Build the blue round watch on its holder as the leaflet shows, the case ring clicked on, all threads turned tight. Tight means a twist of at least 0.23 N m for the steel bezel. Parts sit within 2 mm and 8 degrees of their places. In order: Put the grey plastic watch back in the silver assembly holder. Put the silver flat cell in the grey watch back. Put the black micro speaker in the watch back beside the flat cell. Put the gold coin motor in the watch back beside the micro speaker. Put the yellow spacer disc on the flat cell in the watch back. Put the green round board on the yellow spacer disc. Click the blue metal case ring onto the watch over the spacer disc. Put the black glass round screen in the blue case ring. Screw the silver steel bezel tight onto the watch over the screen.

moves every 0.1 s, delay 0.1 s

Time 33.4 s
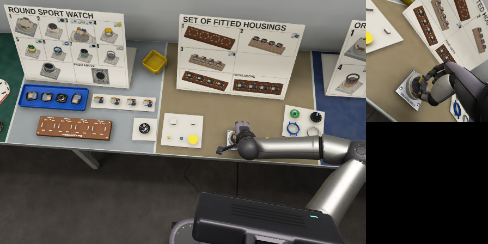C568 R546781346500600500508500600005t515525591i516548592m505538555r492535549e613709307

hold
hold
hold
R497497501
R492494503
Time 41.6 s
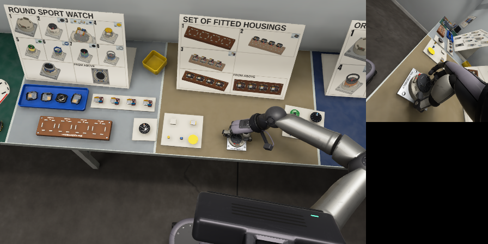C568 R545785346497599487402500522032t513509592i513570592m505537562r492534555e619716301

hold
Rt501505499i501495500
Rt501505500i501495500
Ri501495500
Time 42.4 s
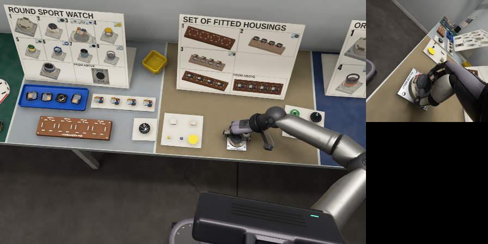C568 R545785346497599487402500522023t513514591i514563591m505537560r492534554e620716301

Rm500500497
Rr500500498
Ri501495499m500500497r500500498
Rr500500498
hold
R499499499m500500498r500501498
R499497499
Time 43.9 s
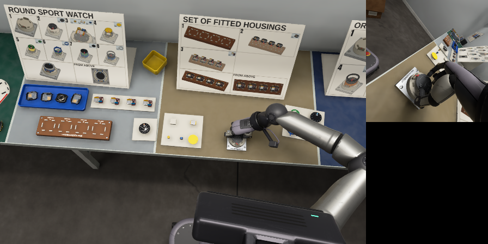C568 R546783347499600498400499497023t513514591i514563592m506537554r492535549e619716302

hold
hold
hold
hold
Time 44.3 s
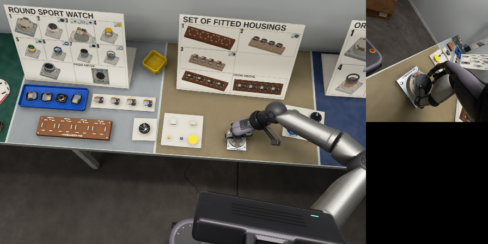C568 R547783347500600500400500491023t513514591i514563592m506537554r492535549e619716302

hold
R498501499500501499500
R498503499500502499500
R498504499
R499505500500502499500
R499505500500502499500
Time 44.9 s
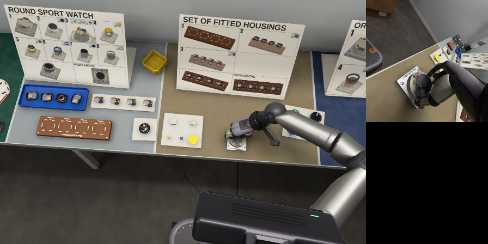C568 R546784347500600500400500492023t513514591i514563592m506537554r492535549e619716302

R499505500
R499504499
R499503499
hold
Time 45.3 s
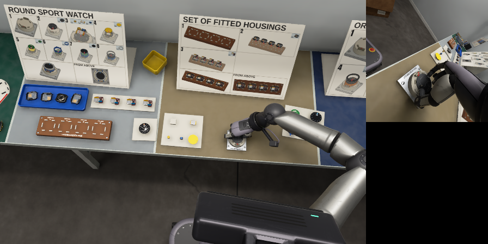C568 R546785347501600500400501494023t513514591i514563592m506537554r492535549e618717303

hold
hold
Rt501502499i500498499
Rt501500500i500499500
Rt500498500i500502500
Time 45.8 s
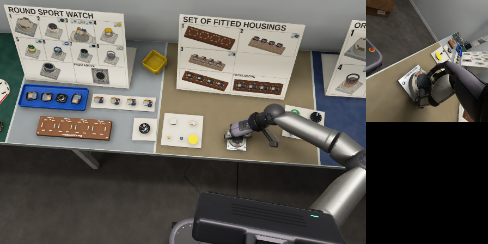C568 R546786347501600500400501494023t513514591i514563591m506537554r492535549e618717303

Rt500497500i500503500
Rt499496500i500505500
Rt499494502i499508502m500500502r500500502
Rt499496502i498508503m500500505r500499504
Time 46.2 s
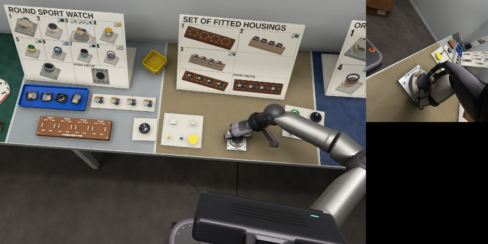C568 R546786347501600500400501494028t513511591i514566591m506537554r492535549e618717303

Rt501497501i499507502m500500505r500499505
Rt500499501i499506502m500500505r500499504
Rt500499500i499504501r500500503
Ri500498499m500500502
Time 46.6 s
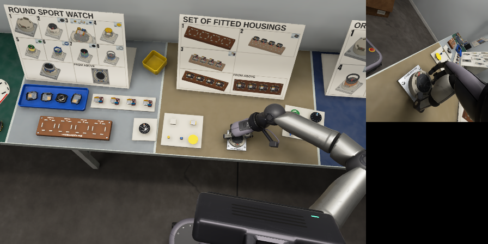C568 R546785347501600500400501494035t513508592i512574594m505537561r492533554e618717303

Rt500499500
hold
Rt500500501i500499500m500500501
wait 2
R499498500
R499494500
R498490500500501500500
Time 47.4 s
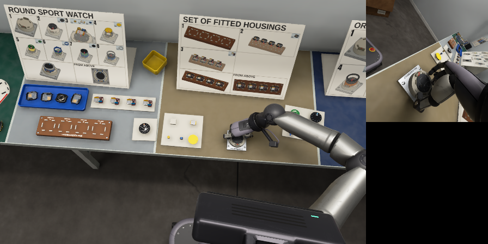C568 R546785347502600500400502494034t513508593i512571593m505537563r492534555e618716303

R497486501500503500500t500504498i500496498e503497498
R492486502500509500500t501512498i501488499e502496498
R487487505501515500500
R481490507501521500500t501506499i501495500
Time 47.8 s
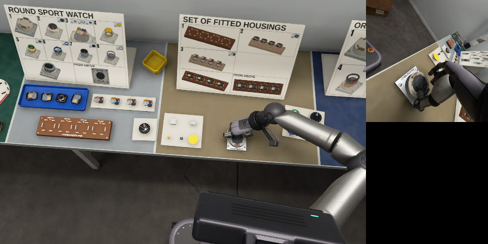C568 R545782348501600500400501499023t513514591i513564592m505537563r492534555e619715302

R477492509501525500500t500501499i500496499
R473493510500527501500
R470494511500527501500i500498500
R468495512500527501500t500502500e480485517
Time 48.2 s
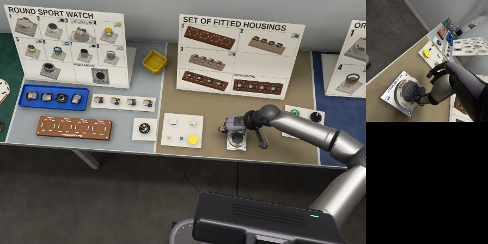C568 R539779351502600500403502524017t513518590i514558591m505537563r492534555e616711305

R466497513501527501500t500502500i500497500m500500499
R466498514501528501500t501502500i500499500m499500500
R465499514501528501500i500501500
R465499514501528501500
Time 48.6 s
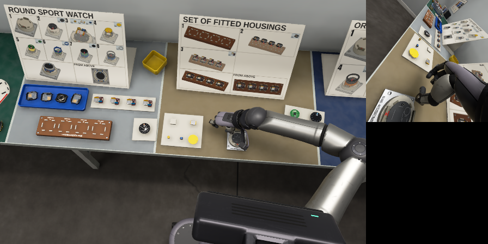C568 R529779355501600500414501550015t514520590i514557592m505537562r492534555e608706311

R466500513500528501500i500501500
R467501513500528501500
R469502512500528500500e468512518
R471502511501528500500
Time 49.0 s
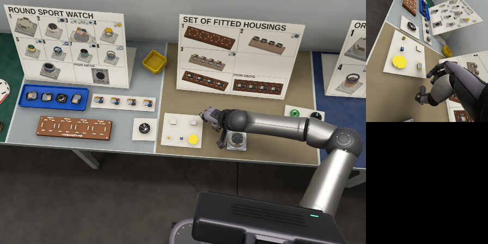C568 R519779359501600499431501573015t514520590i514558592m505537562r492534555e598707317

R474503510501528500500
R478503509501528501500
R481504507501528501500
R484505505501528501500
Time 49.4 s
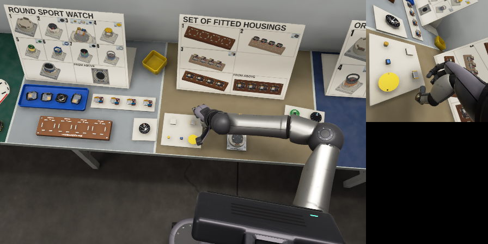C568 R511780362500600499455501590015t514520590i514558592m505537562r492534555e589710321

R487505504501527500500
R491505503501525500500
R494505502500521500500
R497503500500514500500
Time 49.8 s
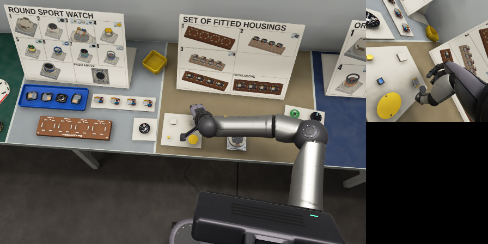C568 R508782364500600500482500598015t514520590i514558592m505537562r492534555e581712323

hold
hold
hold
hold
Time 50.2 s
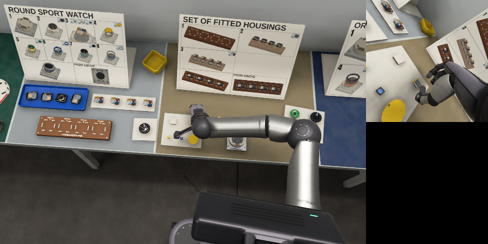C568 R507783364500600500491500600015t514520590i514558592m505537562r492534555e579712324

R499504500500505500500
R498509500500509500500
R498512500e491511502
R498513500500506500500e493510501
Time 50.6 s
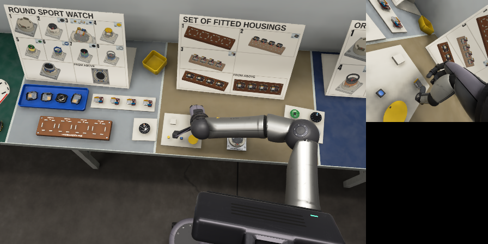C568 R507785364500600500497500600015t514520590i514558592m505537562r492534555e577714324

R499511499e496509501
R500509499e498506500
Re499505500
hold
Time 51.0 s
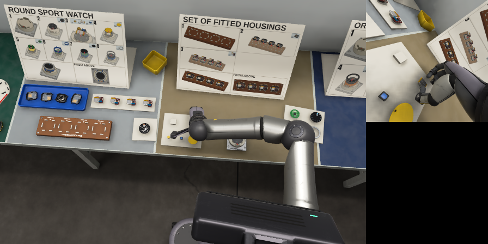C568 R507788364500600500500500600015t514520590i514558592m505537562r492534555e576716324

hold
Rt500504500i500496500m501500500
Rt500505500i500495500
Ri500495500
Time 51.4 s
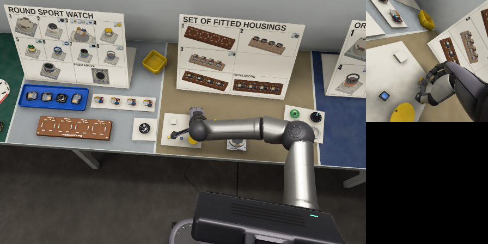C568 R507788364500600500500500600011t514523590i514556592m505537562r492534555e576717324

Ri501495500
Ri501495500
Rt500502500i501495500
Rt500502500i500495500
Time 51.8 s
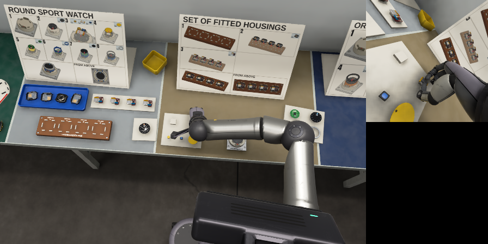C568 R507788364500600500500500600005t514526590i515550592m506537562r492534555e576717324

Ri500499500
Rt500501499i500498498m500500499
Rt501503498i501496497m500500497r500500498
hold
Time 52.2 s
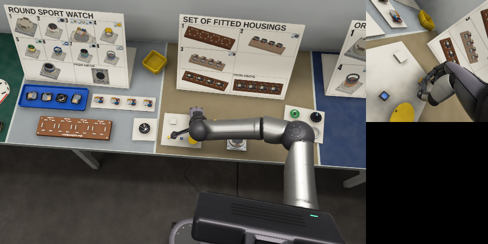C568 R507788364500600500500500600005t514525591i515549591m506537561r492534555e576716324

Rt501505498i501495498m500500497r500500497
Rm500500497
Rr500500498
Rm500500497r500500498
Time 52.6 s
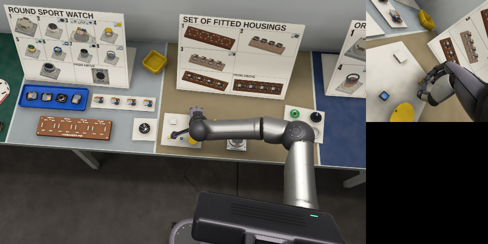C568 R507788364500600500500500600005t515525591i515549592m506537557r492534551e576716324

hold
Rm500500498r500501498
hold
R499496499
R501493499
R507487496t500505498m500501499r500501499
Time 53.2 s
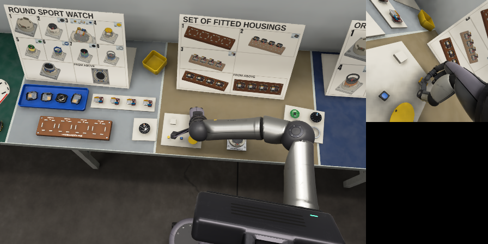C568 R507787364500600500500500600005t515525591i515549592m506537555r492535549e577716324

R516484492501501500500
R530482486
R542483481500502500500e542488489
R554485476500502500500
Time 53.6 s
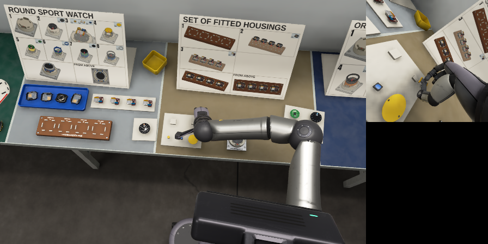C568 R514783361500600500501500600005t514525591i515549592m506538554r492536548e584712323

R560488472500503500500
R563491470
R562494471500503499500
R555498473499503499500e553498467
